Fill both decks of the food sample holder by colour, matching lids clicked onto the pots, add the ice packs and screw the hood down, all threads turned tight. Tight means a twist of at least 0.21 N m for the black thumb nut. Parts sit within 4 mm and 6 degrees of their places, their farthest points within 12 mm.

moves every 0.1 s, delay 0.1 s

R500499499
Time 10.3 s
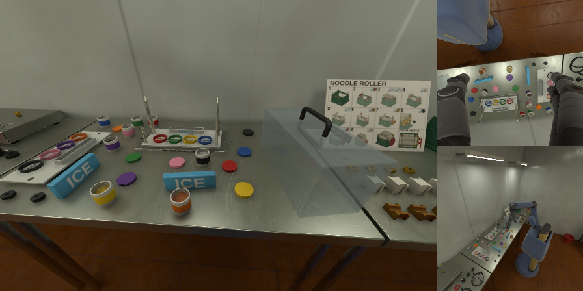C533 R410477295501600500403501525152t500408677i515590678m485590678e522433252 E515533

R500498499
R500494499e500495500
R500489498e500489499
R500484498e500484500
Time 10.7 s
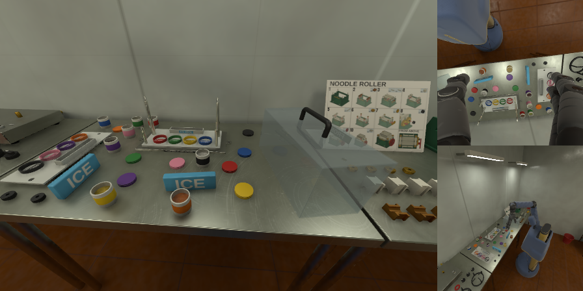C533 R410476295501600500403501525152t500408677i515590678m485590678e522434252 E515533

R500481498e500482501
R500477499e500481503
R500474499e500481504
R499476499e500480503
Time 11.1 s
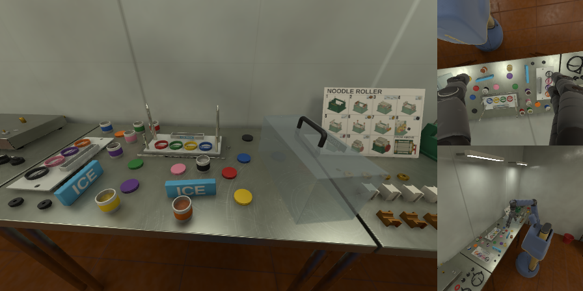C533 R410475295501600500403501525152t500408677i515590678m485590678e522434252 E515533

R499477498e500479501
R500478498e500479500
R500478498e500479501
R500478499e500479501
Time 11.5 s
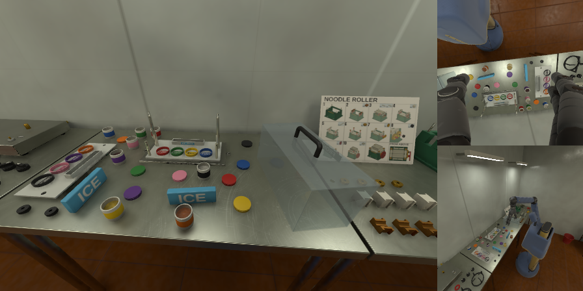C533 R410475295501600500403501525152t500408677i515590678m485590678e522434253 E515533

R500479499e500479500
R500479498e500480500
R500479498e500480500
R500480498e500479500
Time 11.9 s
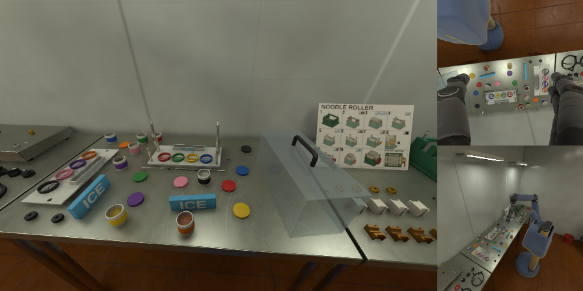C533 R410475295501600500403501525152t500408677i515590678m485590678e522433253 E515533

R500480499e499479500
R499478499e500480501
R499477498e500480501
R500478498e500480501
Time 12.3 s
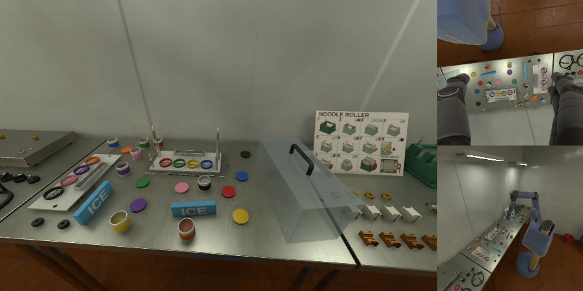C533 R410475295501600500403501525152t500408677i515590678m485590678e522434253 E515533

R500479499e500480500
R500481499e500480500
R500480498e500479500
R500479498e500479500
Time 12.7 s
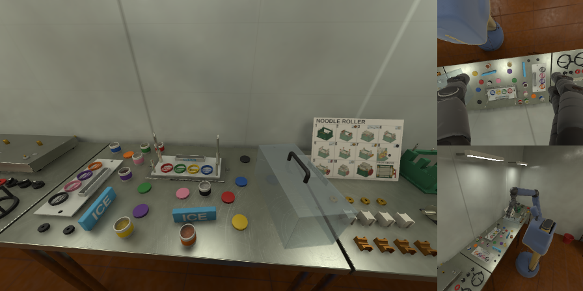C533 R410475295501600500403501525152t500408677i515590678m485590678e522434253 E515533

R500478498e500480501
R500479498e500480501
R500482499e499479498
R500487499e499480496
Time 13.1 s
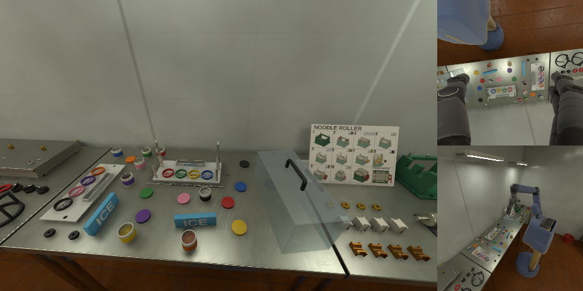C533 R410475295501600500403501525152t500408677i515590678m485590678e522434253 E515533

R500492498e499488498
hold
hold
hold
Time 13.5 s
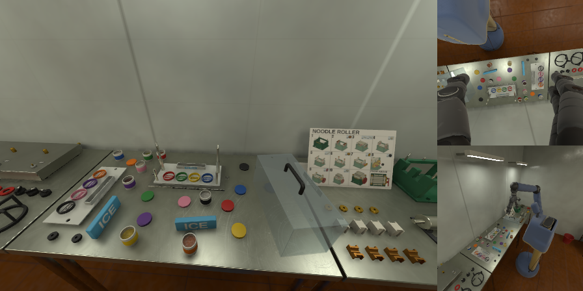C533 R410477295501600500403501525152t500408677i515590678m485590678e522433251 E515533

hold
hold
R499498498
R499495498e500497501
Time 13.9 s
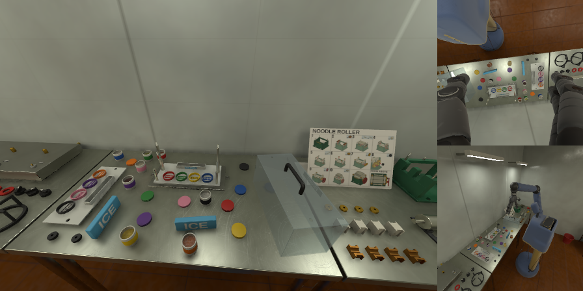C533 R410477295501600500403501525152t500408677i515590678m485590678e522433251 E515533

R500491499e500492500
R500486499e500486500
R500482498e500482500
R500477498e500480502
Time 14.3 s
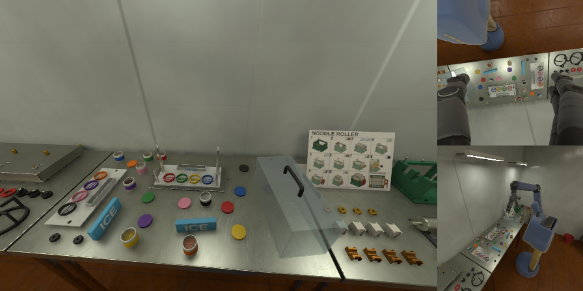C533 R410476295501600500403501525152t500408677i515590678m485590678e522434252 E515533

R500474498e501480504
R500473499e501480505
R500476499e500480502
R500479498e500480500
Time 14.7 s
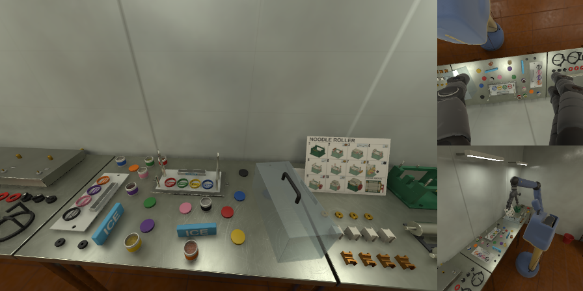C533 R410475295501600500403501525152t500408677i515590678m485590678e522433253 E515533

R499479497e500480501
R499478498e500480501
R500479498e500480501
R500480498e500480500
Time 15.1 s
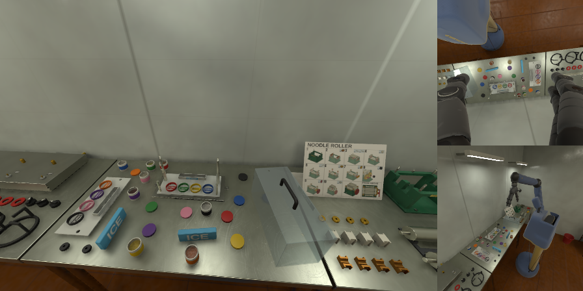C533 R410475295501600500403501525152t500408677i515590678m485590678e522434253 E515533

R500479499e500480501
R500479498e500480501
R500481498e500480500
R500479498e500480500
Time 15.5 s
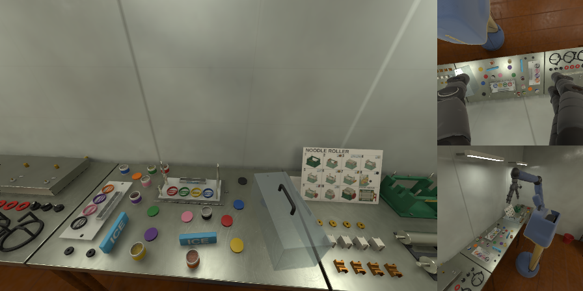C533 R410475295501600500403501525152t500408677i515590678m485590678e522434253 E515533

R500477498e500480501
R500480498e500480500
R500481499e499480500
R500479499e500480501
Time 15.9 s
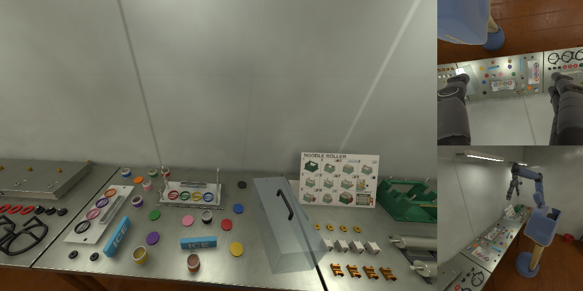C533 R410475295501600500403501525152t500408677i515590678m485590678e522434253 E515533

R499478498e500480501
R499478498e500480501
R500479498e500480501
R500480498e500480501
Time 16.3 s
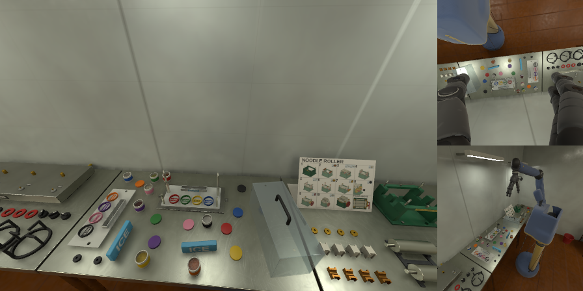C533 R410475295501600500403501525152t500408677i515590678m485590678e522434253 E515533

R500481498e500479499
R500484498e499479497
R500488498e499483497
R500493498
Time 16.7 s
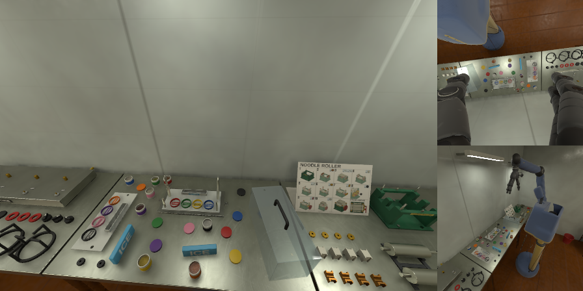C533 R410476295501600500403501525152t500408677i515590678m485590678e522434252 E515533

hold
hold
hold
hold
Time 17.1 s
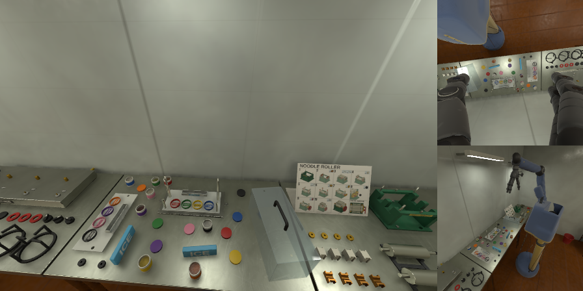C533 R410477295501600500403501525152t500408677i515590678m485590678e522433252 E515533

hold
B500502501
B499507502
B497513504
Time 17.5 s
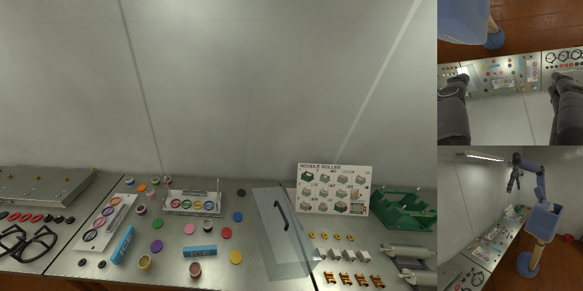C533 R410476295501600500403500525152t500408677i515590678m485590678e522433252 E515533

B495519506
B494526508
B493533510
B492538512
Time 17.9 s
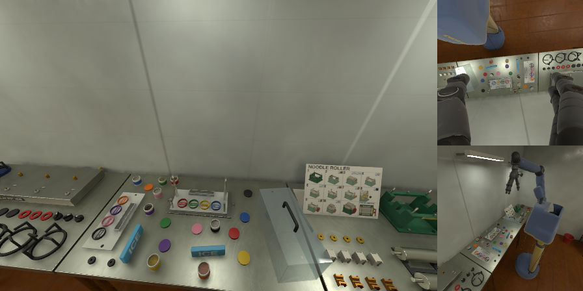C533 R410476295500600500403500525152t500408677i515590678m485590678e522433251 E515533

B491543514
B490548516
B488552517
B487556518
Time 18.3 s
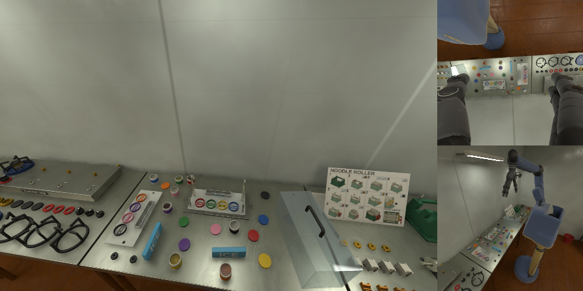C533 R410476295500600500403500525152t500408677i515590678m485590678e525433251 E515533

B487559519
B486562520
B486562520
B486563520
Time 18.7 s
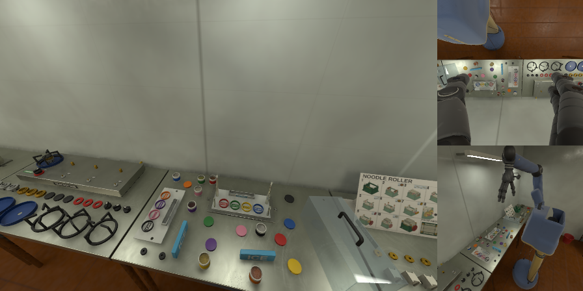C533 R410476295501600500403500525152t500408677i515590678m485590678e526433251 E515533

B486565520
B485564520
B485563520
B486560520
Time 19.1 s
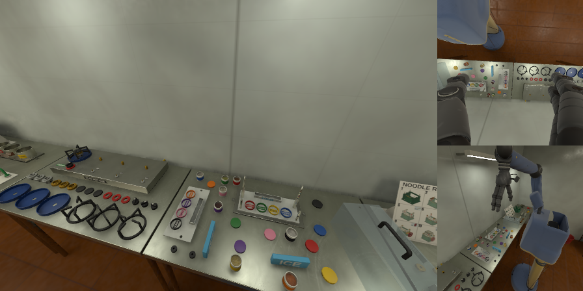C533 R410477295501600500403501525152t500408677i515590678m485590678e526433251 E515533

B487558519
B488555517
B489552516
B490547515
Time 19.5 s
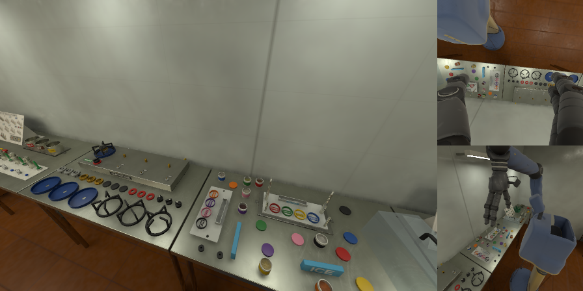C533 R410477295501600500403501525152t500408677i515590678m485590678e526433251 E515533

B491542514
B492537512
B493531510
B495524508
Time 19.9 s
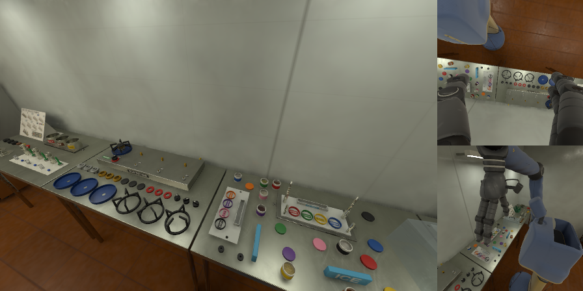C533 R410477295501600500403501525152t500408677i515590678m485590678e525433251 E515533

B496518506
B497512503
hold
hold
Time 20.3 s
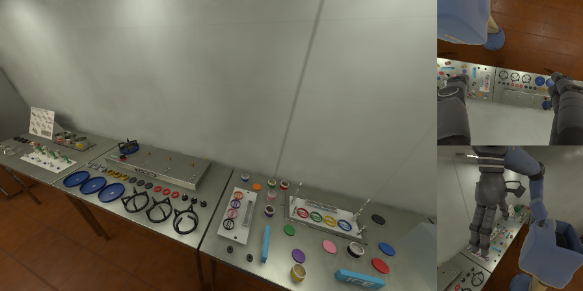C533 R411477295501600500403501525152t500408677i515590678m485590678e524433251 E515533

hold
E493503
E472512
E439526
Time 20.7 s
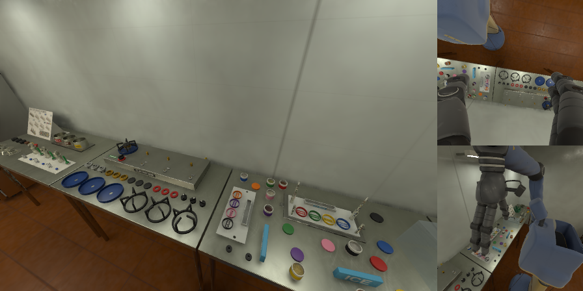C534 R409476294501600500403500523152t500408677i515590678m485590678e521433252 E514533

E406540
E383550
E376553
E387549
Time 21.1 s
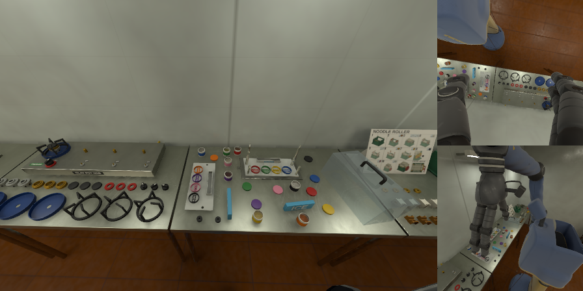C543 R389472254501600500401501484152t500408677i515590678m485590678e510428259 E491543

E414537
E449522
hold
hold
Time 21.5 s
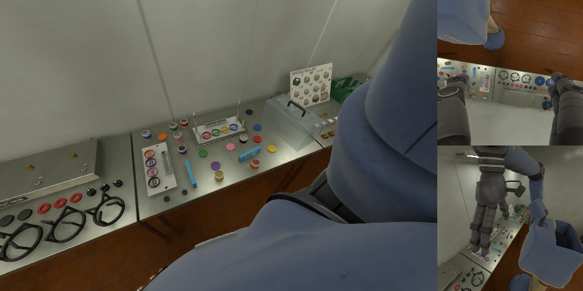C552 R386468215500600500413501451152t500408677i515590678m485590678e497425261 E471552

hold
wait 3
R501498499
R501493498e499494501
R501485498e500485500
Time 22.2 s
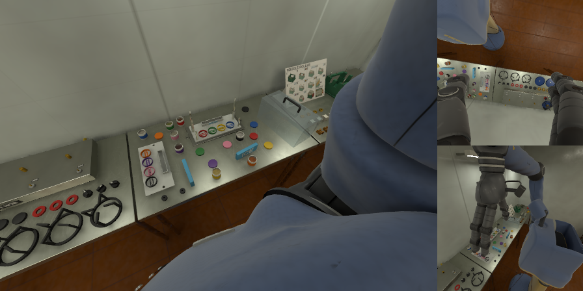C552 R386468213500600501414501449152t500408677i515590678m485590678e496425261 E470552

R501477498e499480501
R502475498e498480503
R501476499e498480503
R501481499e500479499
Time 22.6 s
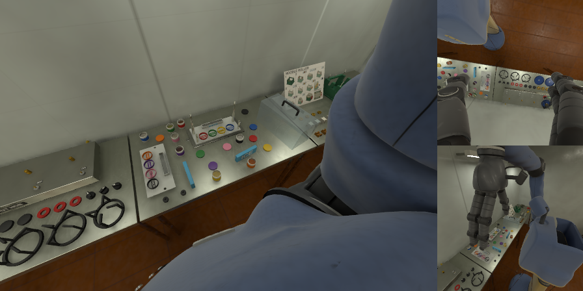C552 R386467213500600501414501449152t500408677i515590678m485590678e496425262 E470552

R501489498e502483497
hold
hold
hold
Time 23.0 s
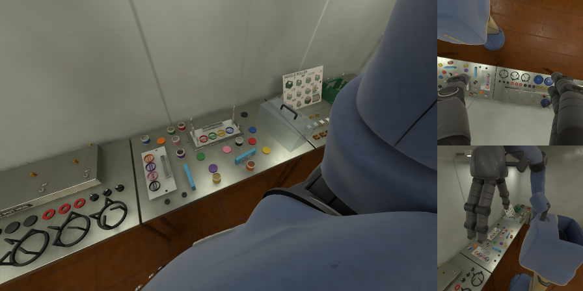C552 R386468213500600500414501449152t500408677i515590678m485590678e497424261 E470552

hold
hold
B499499501
B495494505
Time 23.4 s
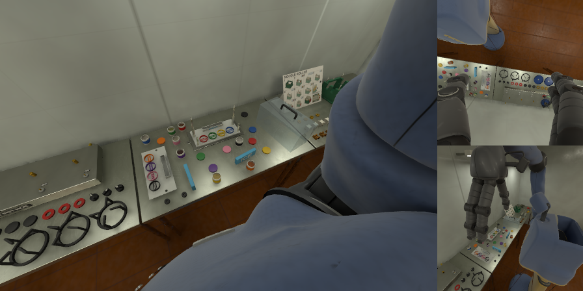C552 R386468213500600500414501449152t500408677i515590678m485590678e497425261 E470552

B490487509
B485481513
B480475517
B476469522
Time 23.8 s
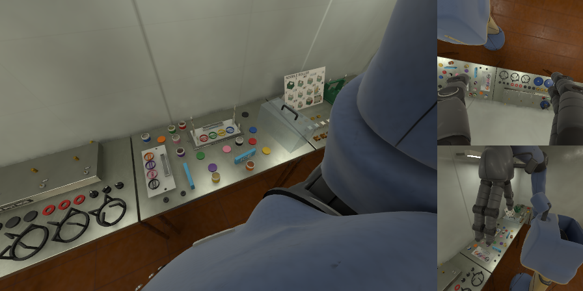C552 R387469213501600500414501449152t500408677i515590678m485590678e500424260 E470552

B471463526
B468458528
B465453531
B463450534
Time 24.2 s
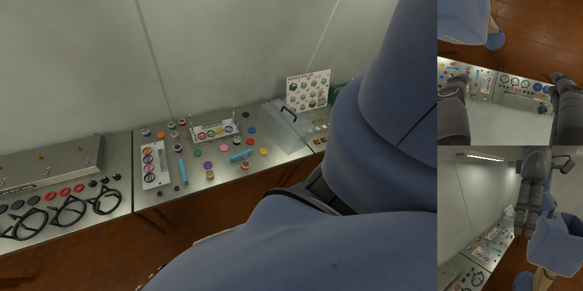C552 R387468213500600501414501449152t500408677i515590678m485590678e498424261 E470552

B461448535
B459445537
B458444538
B458443539
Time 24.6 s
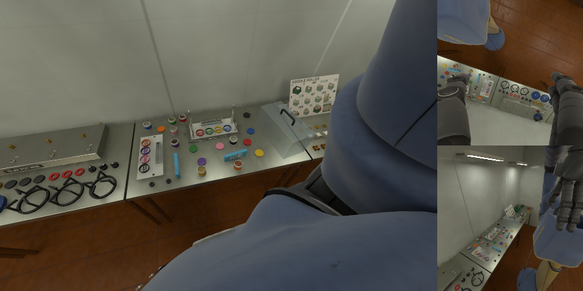C552 R386468213501600501414501449152t500408677i515590678m485590678e497424261 E470552

R502499500 B458443538
B458445537
B460447537
B461448536
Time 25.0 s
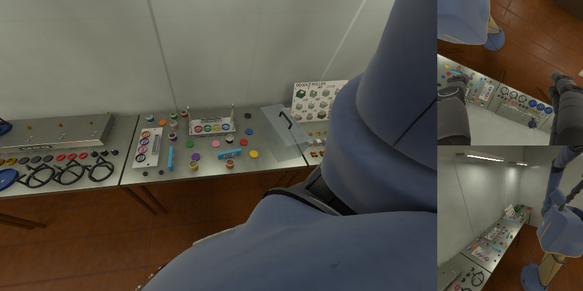C552 R386468213500600501414501449152t500408677i515590678m485590678e496425262 E470552

B464452532
B467455530
B470460527
B474466523
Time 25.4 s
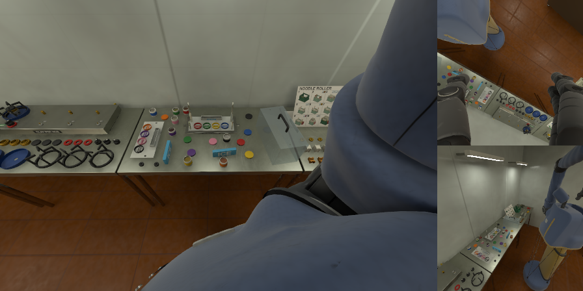C552 R386468213500600501414501449152t500408677i515590678m485590678e496425262 E470552

B478472519
B482477516
B487483511
B492490507
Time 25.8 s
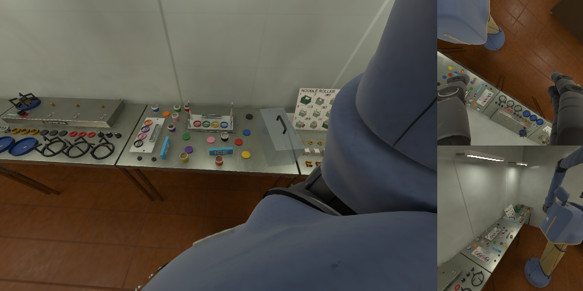C552 R386468213500600501414500449152t500408677i515590678m485590678e495425261 E470552

hold
hold
hold
B502501499
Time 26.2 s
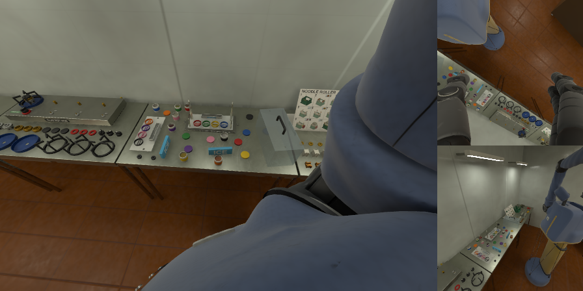C552 R386468213500600501414500449152t500408677i515590678m485590678e495425261 E470552

B509504496
B518508491
B526511487
B533514483
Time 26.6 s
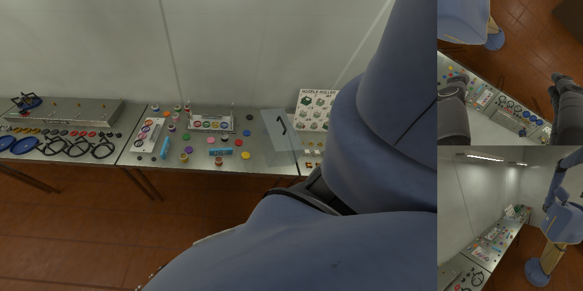C552 R386468213500600501414500449152t500408677i515590678m485590678e495425263 E470552

B541518480
B547521477
B550522475
B553523473
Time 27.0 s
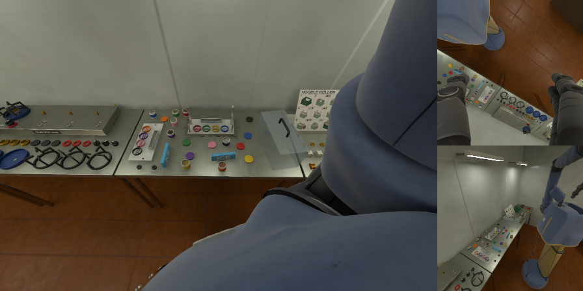C552 R386468214500600501414500449152t500408677i515590678m485590678e496425262 E470552

B555523472
B555523472
B553523473
B550521475
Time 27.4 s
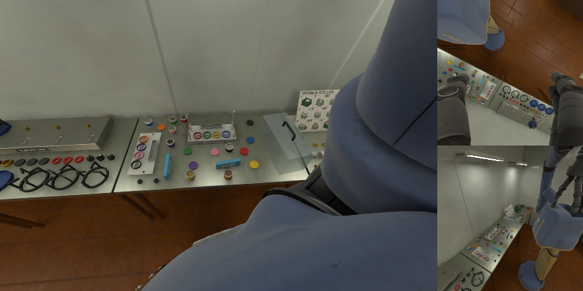C552 R386468213500600501414501449152t500408677i515590678m485590678e497425262 E470552

B545519478
B539517481
R505498497 B532514484
B524511488
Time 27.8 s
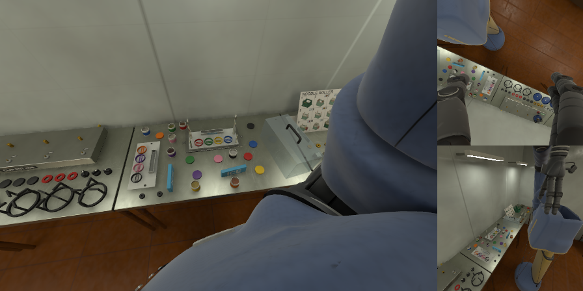C552 R387468213501600500414501449152t500408677i515590678m485590678e498424260 E470552

B516507492
hold
hold
hold
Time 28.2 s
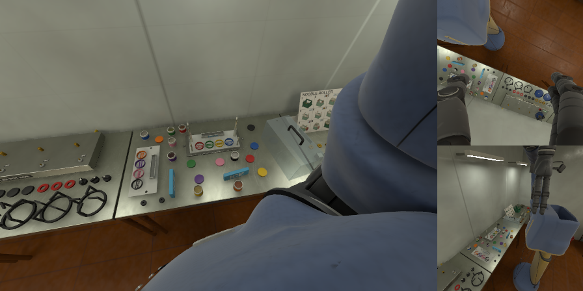C553 R387468212501600500414501449152t500408677i515590678m485590678e499424260 E470552

hold
hold
hold
hold
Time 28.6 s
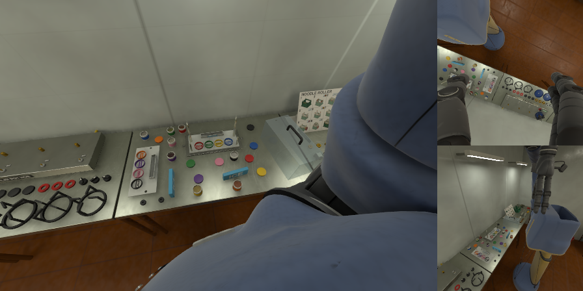C552 R386468213500600501414500449152t500408677i515590678m485590678e496425262 E470552

hold
hold
hold
R502499498
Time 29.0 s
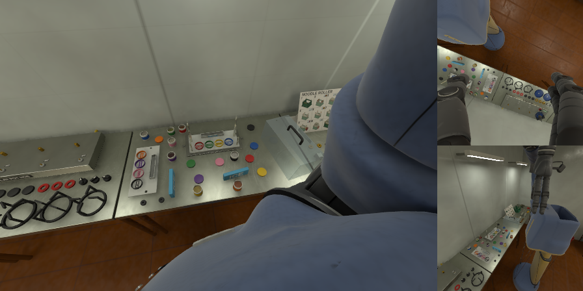C552 R386468213500600500414501449152t500408677i515590678m485590678e497424261 E470552

R501500500
R500500502499502500500
R499501504497504499500
R499502507495506499500
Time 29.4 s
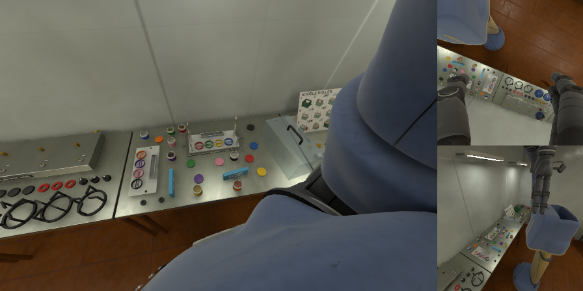C552 R386468214500600500413500450152t500408677i515590678m485590678e497424262 E470552

R498504510494508499500
R498504512493511499500e505499518
R497505514492512498500e506500522
R496507517490515498500e505500527
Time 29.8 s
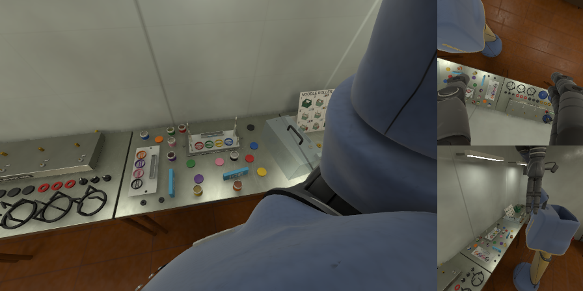C552 R385470218502600491408498461152t500408677i515590678m485590678e497425268 E470552

R493509522489517498500e505501531
R491512526489519497500e507502534
R489515530488521496500e507505538
R488517534487523496500e508506540
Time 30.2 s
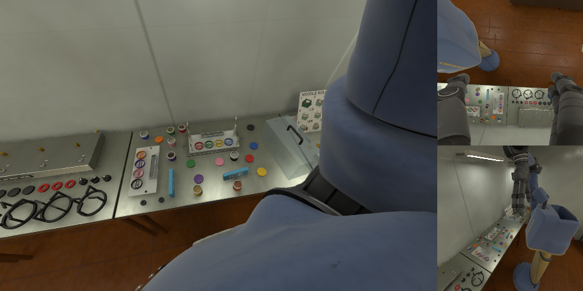C552 R382474227502597475401498486152t500408677i515590678m485590678e499425282 E470552

R487521538487524496500e510507543
R486525543487526495500e511509544
R486530547488528495500e511511545
R485536552488529494500e512514548
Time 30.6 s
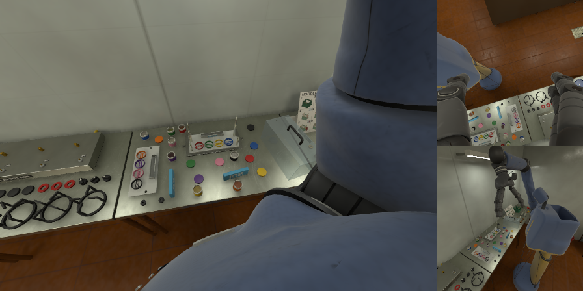C552 R375484244497590457403507522152t500408677i515590678m485590678e503429300 E470552

R487542556489530493500e512517549
R489550561490531492500e513519549
R493557564491531491500e514521548
R498564566493532490500e515524549
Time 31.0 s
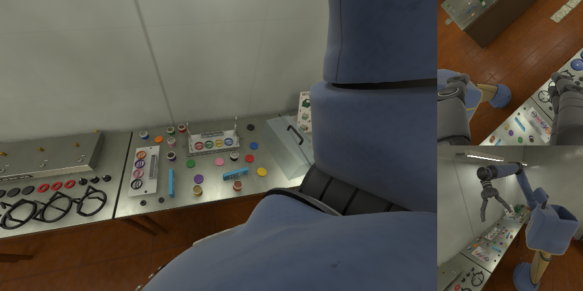C552 R369502268484582445423524559152t500408677i515590678m485590678e508436321 E470552

R503569566494532490500e516526547
R509575567495532489500e516528546
R515579567497531488500e515530544
R519579566499530488500e515531542
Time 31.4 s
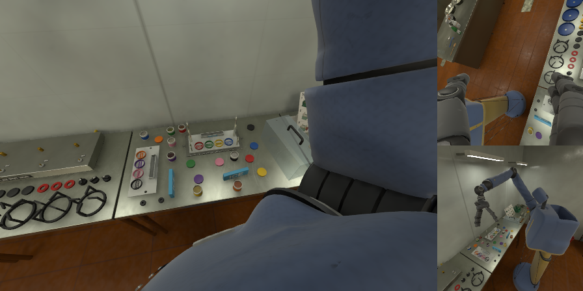C553 R370532298471580447464542583152t500408677i515590678m485590678e515448343 E470552

R524578565500530488500e515533539
R528576563501529488500e516533537
R533576561502527487500e515534534
R539574558504526487500e515534532
